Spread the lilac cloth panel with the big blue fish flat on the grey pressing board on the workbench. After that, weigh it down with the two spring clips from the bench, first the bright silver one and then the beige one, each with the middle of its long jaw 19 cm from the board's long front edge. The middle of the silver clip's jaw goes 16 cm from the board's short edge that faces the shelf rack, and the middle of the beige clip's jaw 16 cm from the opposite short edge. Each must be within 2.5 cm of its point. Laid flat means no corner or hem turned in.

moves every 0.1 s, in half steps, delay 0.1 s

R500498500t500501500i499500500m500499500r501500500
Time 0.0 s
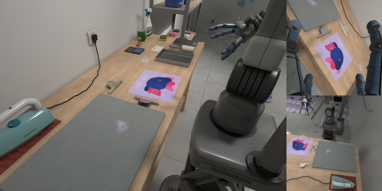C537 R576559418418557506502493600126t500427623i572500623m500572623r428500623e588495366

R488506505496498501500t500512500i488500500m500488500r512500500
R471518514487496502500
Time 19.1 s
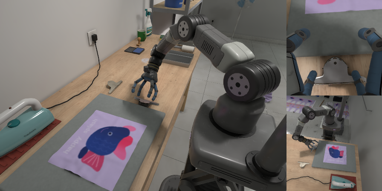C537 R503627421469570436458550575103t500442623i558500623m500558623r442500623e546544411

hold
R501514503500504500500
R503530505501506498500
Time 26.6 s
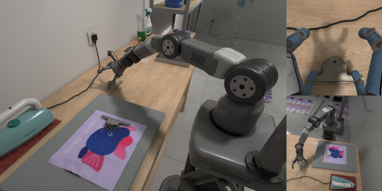C537 R453626466432568528571552547103t500442623i558500623m500558623r442500623e532557404

R501532503
R501534503499504502500
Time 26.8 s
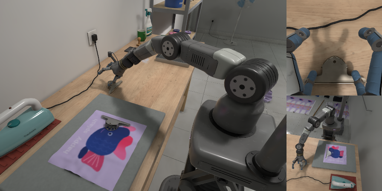C537 R453630466432567529571553546103t500442623i558500623m500558623r442500623e532561404

R502526501
R503514499
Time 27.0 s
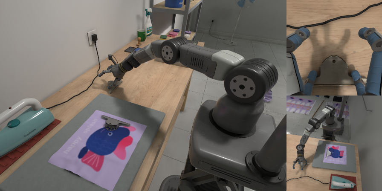C537 R452633467432567530572553545102t500442623i558500623m500557623r442500623e532564404

R503502499502500501500
hold
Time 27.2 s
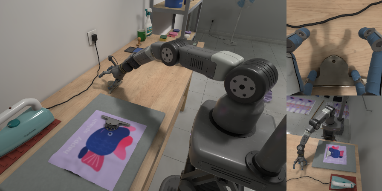C537 R452633467432566530572553545102t500442623i558500623m500557623r442500623e532564404

hold
Rm500491500r510500500
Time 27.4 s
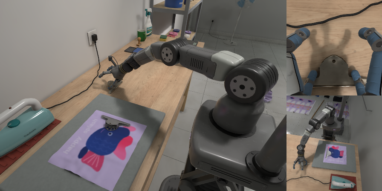C537 R452633467432566530572553546102t500442623i558500623m500557623r442500623e532564404

Rm500483501r517500501
hold
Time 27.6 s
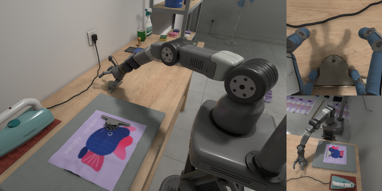C537 R453634467432566530572553546096t500442623i558500623m500550624r450500623e532564404

Rm500490500
hold
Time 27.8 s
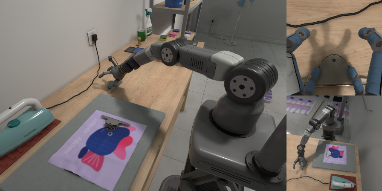C537 R453634467432566530572553546091t500441623i558500623m500545624r453500624e532564404

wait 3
Rm499496500
Rm499496500
hold
hold
Rm500491499r509500499
Rm500486499r515500499
hold
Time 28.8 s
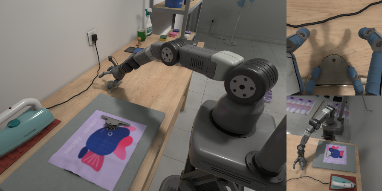C537 R453634467432566530572553546090t500441623i558500623m500545624r454500624e532564404

Rm500490500r512500500
Rm500490499
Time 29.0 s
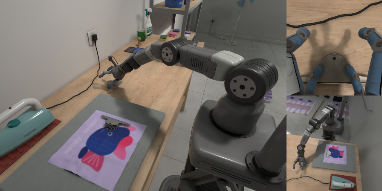C537 R453633467432566530572553546086t500441623i558500623m500540624r460500624e532564404

Rr507500500
Rr506501500
hold
Rr506501499
Rr505501499
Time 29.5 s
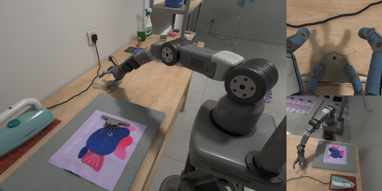C537 R453633467432566530572553545086t500441623i558500623m500540624r460500624e532564404

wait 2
R501478498
R500450494
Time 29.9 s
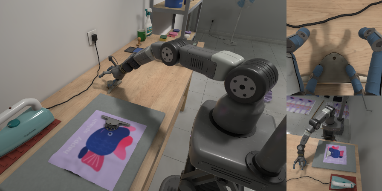C537 R452630466432566530572553545084t500441623i558500623m500539624r459500624e532562404

R501420482499496497500
R502408465499490496500m500493499r507500499
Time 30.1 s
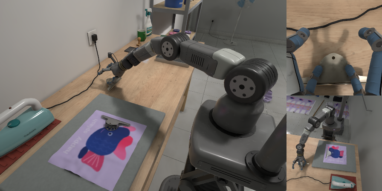C537 R452624465432567529571553546084t500441623i558500623m500538624r459500624e532554403

R500430431497480495500
R498462397496468492500
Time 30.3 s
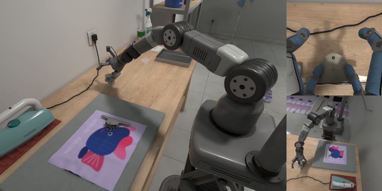C537 R452616458431568524569552551084t500441623i558500623m500538624r459500624e532543401

R496484384496460492500
R495494379495458494500m499494499
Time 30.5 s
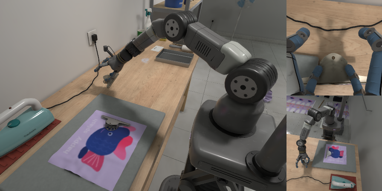C537 R451614441430571510560550562084t500441623i558500623m500538624r459500624e532536397

R496500377496458499500
R497500380497460501500
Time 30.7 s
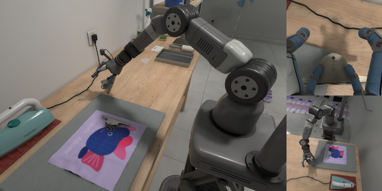C537 R451614431430571502553550568084t500441623i558500623m500538624r459500624e531532394

R497498380497460503500
R495500379498458506500
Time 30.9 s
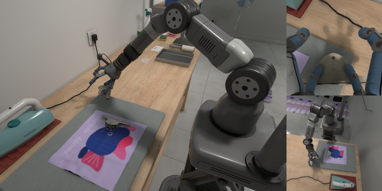C537 R450614414430570488538552577084t500441623i558500623m500538624r459500624e531529391

R495500379498458506500
R497498380498460506500
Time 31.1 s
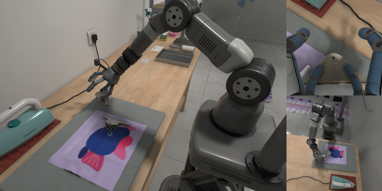C537 R450614404430569480528552580084t500441623i558500623m500538624r459500624e529527387

R497498382499460504500
R495498381497462501500
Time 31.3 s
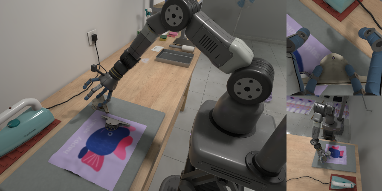C537 R449614391433568469515553584084t500441623i558500623m500538624r459500624e527526383

R495498381496462501500
R495498381496460499500
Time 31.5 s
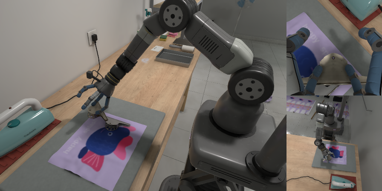C537 R448614373440567457499554584084t500441623i558500623m500538624r459500624e525526379

R496498384496460499500
R496498384498460499500
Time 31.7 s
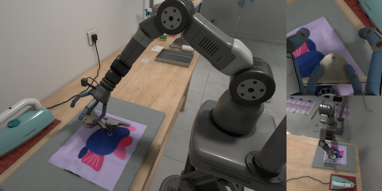C537 R448614360448567447487555583084t500441623i558500623m500538624r459500624e523527375

R494496383500458500500
R494498385499458502500
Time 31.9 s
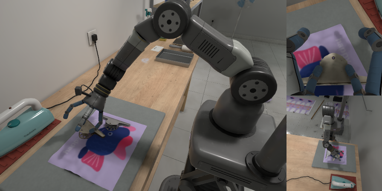C537 R447614350455567442477554581084t500441623i558500623m500538624r459500624e520528369

R496500392499460504500
R496506405501466504500
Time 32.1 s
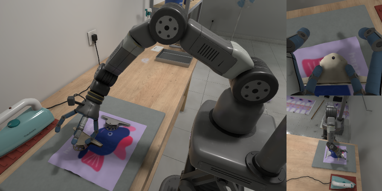C537 R447615335465567434461554575084t500441623i558500623m500538624r459500624e517531364

R497526428501476504500
R500544452499486502500
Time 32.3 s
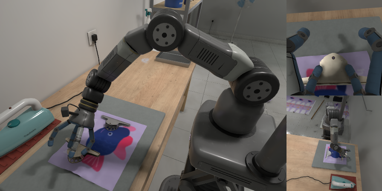C537 R446619327470567432455553572084t500441623i558500623m500538624r459500624e515535361

R501550475
R502546488
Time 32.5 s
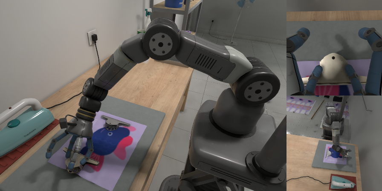C537 R446625325471567431454553571084t500441623i558500623m500538624r459500624e513539359

R504532495
R503518497
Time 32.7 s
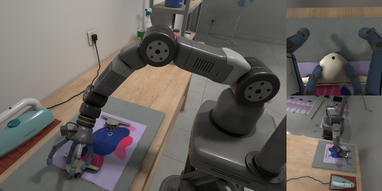C537 R446628324471566431454553571084t500441623i558500623m500539624r459500624e512542359

hold
Rr506500500
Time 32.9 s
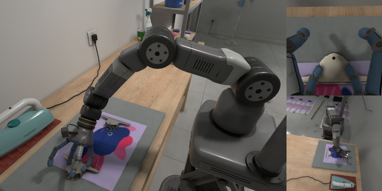C537 R446628324471566431454553571085t500441623i558500623m500539624r459500624e512543359

Rm500492499
hold
Rm500494499r504500500
Rm500498500r501500500
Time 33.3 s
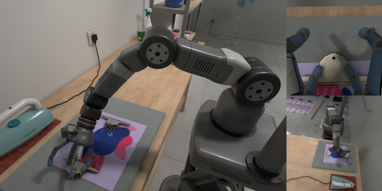C537 R446628324471566431454553571085t500441623i559500623m500539624r459500623e512543359

Rt500499500i501500500m500501500r499500500
Rt500496500i504500500m500504500r497500500
R502496501t500494499i506500500m500506500r494500500
R504468501t500497500i506500500m500522499r480500500
R508434500t500502500i501500500m500525498r478500499
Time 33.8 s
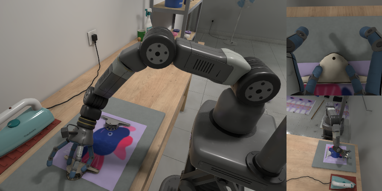C537 R446627324471567431454553571092t500437623i563500624m500542624r456500623e512540359

R532412506498510499500t500504501i497500500m500515499r487500499
R559406512497524497500t500504500i494500499m500503499r497500499
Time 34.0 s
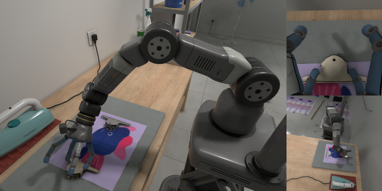C537 R447619324470567432455553572107t500438623i564500624m500559623r441500623e516531358

R579416516497532497500i495500500r502500500
R587430516499534497500
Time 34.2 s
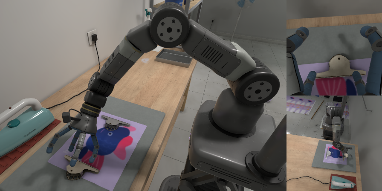C537 R457607326461566435466555576105t500441623i559500623m500560623r441500623e524519358

R581444517502530501500i499500500
R567456512504524501500
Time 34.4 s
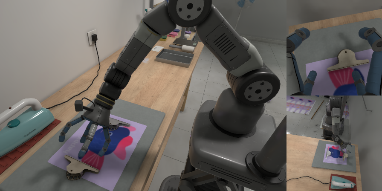C537 R463602328455566440474555579104t500442623i558500623m500559623r441500623e533509357

R551466510504518501500
R536476507504510501500
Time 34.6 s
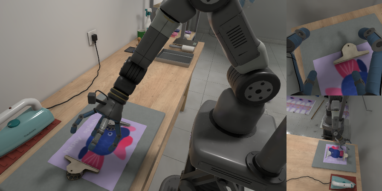C537 R471597329449566446482553583104t500442623i558500623m500559623r442500623e540504356

R520488504502504501500
hold
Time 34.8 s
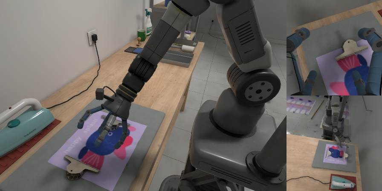C537 R473596330448567447483552583104t500442623i558500623m500559623r442500623e543502356

R501498503500500500500
hold
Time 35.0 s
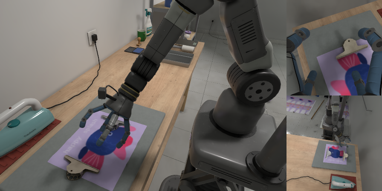C537 R473596330447567447483552583104t500442623i558500623m500559623r442500623e543502356

hold
hold
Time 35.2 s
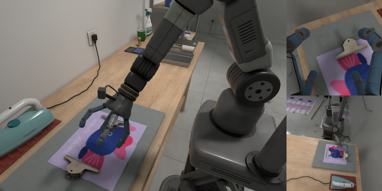C537 R473596330447567447483552584104t500442623i558500623m500559623r442500623e543502356

R504496501
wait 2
R503498503
hold
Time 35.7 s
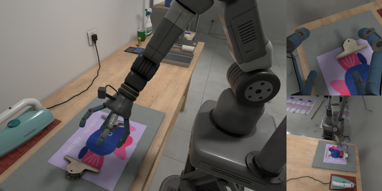C537 R473596330448567447483552584104t500442623i558500623m500559623r442500623e543502356

hold
hold
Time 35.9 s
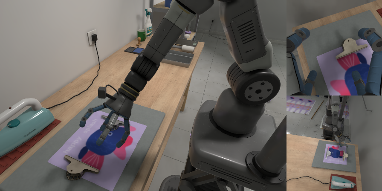C537 R473596330448567447483552584104t500442623i558500623m500559623r442500623e543502356

hold
hold
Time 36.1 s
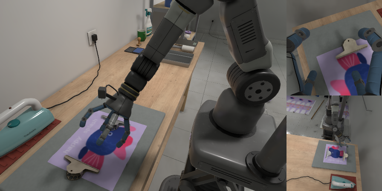C537 R473596330448567447483552584104t500442623i558500623m500559623r442500623e543502356

hold
hold
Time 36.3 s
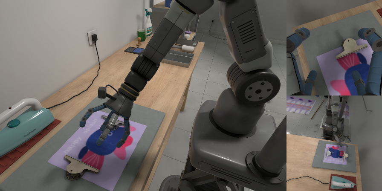C537 R473596330448567447483552584104t500442623i558500623m500559623r442500623e543502356

hold
hold
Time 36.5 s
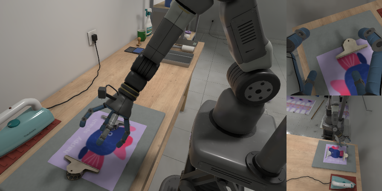C537 R473596330448567447483552584104t500442623i558500623m500559623r442500623e543502356

done
